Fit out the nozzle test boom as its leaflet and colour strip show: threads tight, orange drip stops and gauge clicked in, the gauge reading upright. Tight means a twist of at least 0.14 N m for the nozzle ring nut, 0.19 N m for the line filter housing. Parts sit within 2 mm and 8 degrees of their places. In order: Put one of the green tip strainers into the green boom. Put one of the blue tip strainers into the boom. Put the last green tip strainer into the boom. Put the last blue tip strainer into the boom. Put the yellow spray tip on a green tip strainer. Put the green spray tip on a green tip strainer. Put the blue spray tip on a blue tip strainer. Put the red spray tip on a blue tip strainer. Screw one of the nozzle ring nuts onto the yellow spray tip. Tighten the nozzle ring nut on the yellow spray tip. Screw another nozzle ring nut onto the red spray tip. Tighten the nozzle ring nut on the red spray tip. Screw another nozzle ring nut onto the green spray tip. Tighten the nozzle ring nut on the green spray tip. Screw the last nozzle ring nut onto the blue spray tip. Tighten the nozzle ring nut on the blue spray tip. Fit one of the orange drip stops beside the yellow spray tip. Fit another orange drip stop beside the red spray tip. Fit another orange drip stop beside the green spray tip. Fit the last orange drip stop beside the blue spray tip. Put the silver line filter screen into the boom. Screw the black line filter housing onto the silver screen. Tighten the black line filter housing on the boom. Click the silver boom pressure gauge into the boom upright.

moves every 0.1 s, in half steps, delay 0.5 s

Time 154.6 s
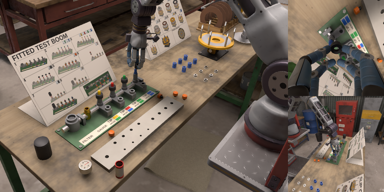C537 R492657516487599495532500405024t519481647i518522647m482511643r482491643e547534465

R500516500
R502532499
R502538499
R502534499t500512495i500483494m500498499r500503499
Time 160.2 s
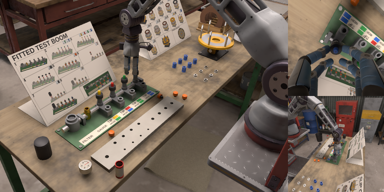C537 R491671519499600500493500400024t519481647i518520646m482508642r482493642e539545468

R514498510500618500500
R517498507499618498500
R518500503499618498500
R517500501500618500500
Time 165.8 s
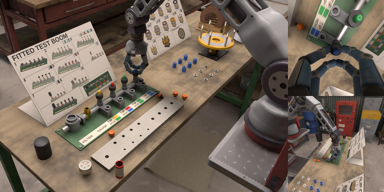C537 R497671523500600500406499533022t519481646i518519646m482505641r482495641e542544471

R501500483499618498500t500533482i500455471m500470479r500530479
R498498482500618500500
R495498483500618500500
R491500486499618498500t500530485i500458475m500473483r500526483
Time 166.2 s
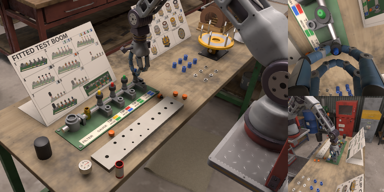C537 R499671520499600500466500594022t519481646i518519646m482505641r482495641e543542470

R488500489499618498500t499533482i500455471m500470479r500530479
R486500490500618500500
R485500492500618500500t500528487i500461479m500476486r500524486
R484500497500620500500t500527487m500477486r500523486
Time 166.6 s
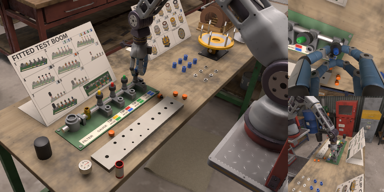C537 R499671516500600500550500586022t519481646i518519646m482505641r482495641e542540468

R484500501500620500500t500530485i500458476m500473483r500527483
R484500503499610498500t500533482i500455471m500470478r500530479
R490500503499570498500
hold
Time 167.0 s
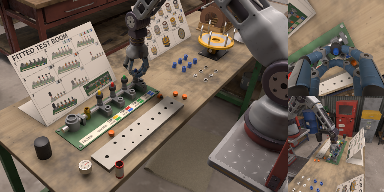C537 R496671514500600500599500517022t518481646i518519646m482505642r482495641e541541467

Rm500470479
hold
Rt500526488i500464481m500476485r500524485
R499498498500496500500t500509497i500486496m500491496r500509496
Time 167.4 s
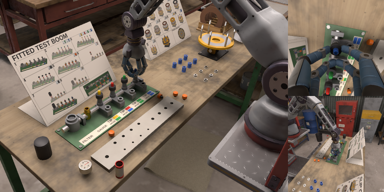C537 R493671515500600500583500445022t518481646i518519646m482505642r482495642e539542467

R501500497500486500500t500499500i500500501m500500501r500500501
R507500496500448500500i500500499m500501500r500499500
R515500495500406500500i500500499
R518500497501388502500t500500499i500500499m500500499r500500499
R517500501501384502500t500498500i500502500m500502500r500498500
R516500505500384500500t500494500i500506500m500510502r500490502
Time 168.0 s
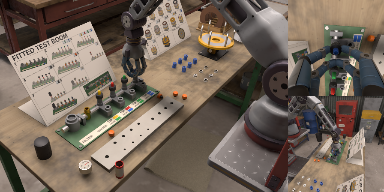C537 R493671515500600500584500446024t518480646i518520647m482505642r482495642e539542467

R515500508500384500500t500492500i500507500m500515503r500485503
R514500510498384501500t500496500i500504500m500514503r500486503
R511500513498384501500i500501500m500510502r500490502
R507500517500384500500t500503500i500499500m500506501r500494501
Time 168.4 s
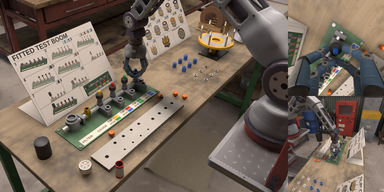C537 R496671514500600500599500510028t518478646i518521646m482507643r482493642e541541467

R505500517501382502500
R501500516501382502500
R497500518500384500500
R492500515500384500500
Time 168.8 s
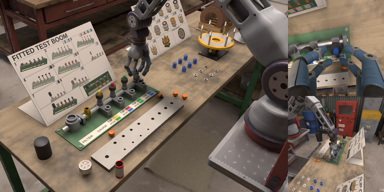C537 R499671517500600500547500588040t518472646i518527646m482522646r482478646e542541468

R490502514500384500500
R487500511500384500500
R484500509500384500500
R483500505499384503500
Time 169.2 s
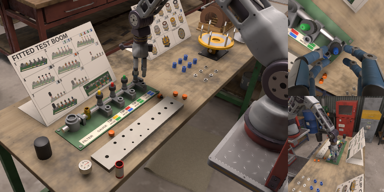C537 R500671520500600500473500596037t518474646i518527646m482525646r482475646e543542470

R482500502498384501500t500501500i500499500m500499500r500501500
R482500497500384500500t500504500i500495500m500496500r500504500
R484500495501392502500t500508500i500492500m500492500r500508500
R491500497501430502500t500510500i500489500m500490500r500510500
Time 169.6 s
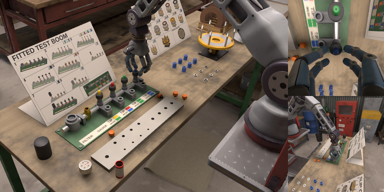C537 R497671523500600500405500532036t518474646i518526646m482525646r482475646e542544471

R497500499500470500500t500503499i500495499m500496499r500504499
R500500500500494500500t500512495i500481492m500483493r500516493
R501500502500512500500t500524487i500465480m500470482r500530482
R508500504500550500500t500531483i500458473m500464476r500536477
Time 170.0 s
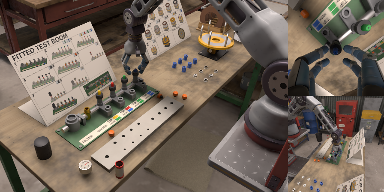C537 R493671522500600500413500451029t518478646i518523646m482522646r482478646e540546470

R512500505500588500500i500459474m500475483r500525483
R516498503500606500500t500532483i500456473m500473483r500527483
R517498501499610498500
R516498497499612498500
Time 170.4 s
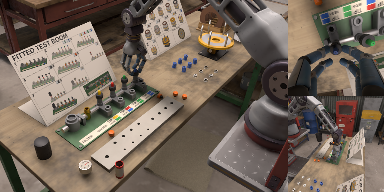C537 R493671522500600500419500441024t518480646i518520646m482510643r482490642e540546470

R515498493500612500500
R514498491500610500500
R511498488499610498500
R508498487499610498500
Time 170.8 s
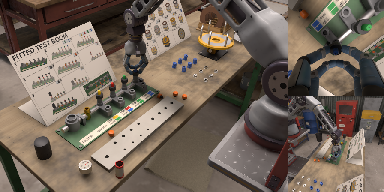C537 R495672523499600500400499501022t518481645i518519646m482505640r482495640e541545471

R506498486500610500500
R503498484500610500500
R499498484500612500500
R497498484500612500500
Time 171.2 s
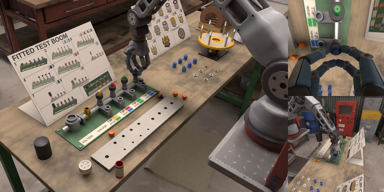C537 R499672521500600500441500580022t518481646i518519646m482505641r482495640e543543470

R493498485500610500500
R490498487499610498500
R488498489500608500500
R489498491500598500500
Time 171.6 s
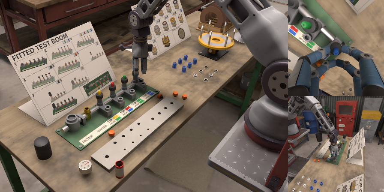C537 R500672518500600500518500598022t518481646i518519646m482505641r482495640e543541469

R489498493500586500500
R491498497500574500500
R491498499500562500500
R495498504500538500500
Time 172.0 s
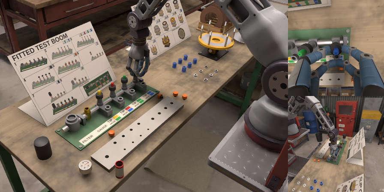C537 R498672515500600500578500562022t518481645i518519646m482505641r482495640e541541467

R497498505502516499500
hold
hold
Rt502524489i499465482m500478487r500521488
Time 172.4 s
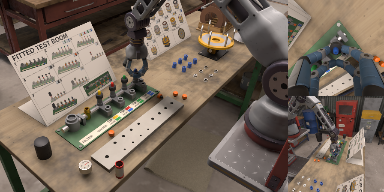C537 R495672513500600500600500502021t517481645i518519645m482505641r482495640e540541466

R500496508t501509497i500487496m500492497r500508497
R500498508t500499500i500500501m500499500r500501500
R502496506i500500499m500500499r500500499
R501480504t500500499i500500499m500500499r500500499
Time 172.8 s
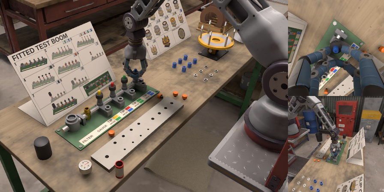C537 R495672513500600500600500496021t517482645i518518645m482505641r482495640e540541466

R505460503500498500500t500501499i500500499m500500499r500500499
R524440495500490500500t500499500i500502500m500502500r500498500
R546436486500480500500t501497501m500509503r500491503
R571460480500468500500m500512504r500488504
R591498476498458501500m500512504r500488504
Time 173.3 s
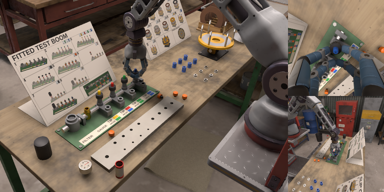C537 R495670514500600500600500495026t516478646i518521646m482507641r482493641e541540466

R599524473498456501500t501499501i500501501m500509503r500491503
R598536471500456500500
R596544472500456500500t501500500m500503501r500497501
R596544472500456500500
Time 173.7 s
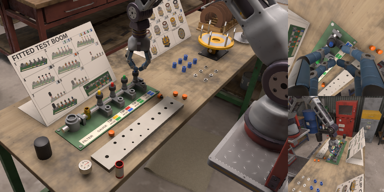C537 R502659512500600501600500506029t517478646i518522646m482512643r482488643e549529461

R596544472499458498500
R594544473499458498500
R586546475500460500500
R577544478500464500500
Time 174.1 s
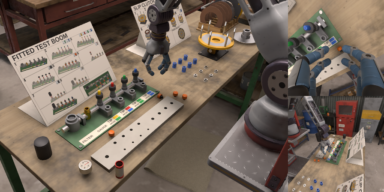C537 R523665506499600500593501538031t518476647i518523647m482522646r482478646e557525463

R560540483500474500500
R540534487500482500500
R521520493
hold
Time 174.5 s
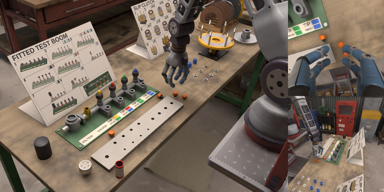C537 R545676500499600500574501567031t519477647i518523647m482523647r482477646e564526468

hold
hold
R500510500
R500520500
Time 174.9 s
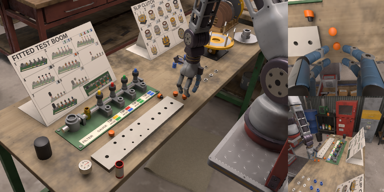C537 R555683497499600500563501577031t519477647i518523647m482523647r482477646e566529474

R500528500
R500530500t500502500i500498500m500498500r500501500
R500524500t500505500i500494500m500495500r500504500
R500514500
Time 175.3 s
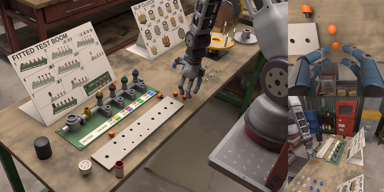C537 R555683497500600500563500577031t519477647i518523647m482523647r482477646e566530474

Rt500505500i500494500m500495500r500504500
R500502500t500504500m500496500r500504500
Rt500501500i500498499m500499500r500501500
Rt500505497i500490496m500492497r500507497
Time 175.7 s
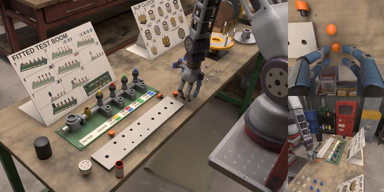C537 R555689497500600500564501577029t519478647i518522647m482522647r482478646e565535478

Rt500510496i500483493m500486494r500514495
Rt500514494i500480491m500482492r500517493
R497498499i500481492m500488495
R488484495t500515495i500480492m500492497
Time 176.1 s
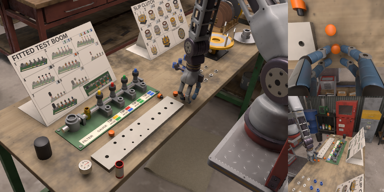C537 R555690497499600500564500577020t519482647i518518647m482516647r482482646e564535478

R474470489r500508497
R448464481t500514495
R424464471500498500500
R407470464
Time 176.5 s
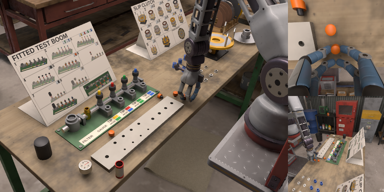C537 R555690497499600500564500577017t519483646i518516646m482505642r482493642e564535478

R400478462t500512495i500482493m500495498r500505498
R398484461t500511495i500483493m500496498r500504498
R398486461500500500500t500510496i500484494m500497498
R397486459r500503498
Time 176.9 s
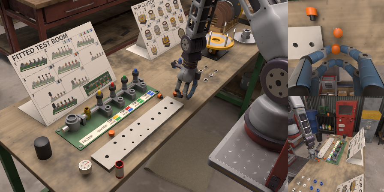C537 R547684494500600500563500577017t519484646i518516646m482505642r482493643e559530470

R397486459t500511496i500483494m500495498r500505498
R396486461t500513495i500481492m500493497r500507497
R396486461i500479492m500492497r500508497
R398486461i500480492m500493497
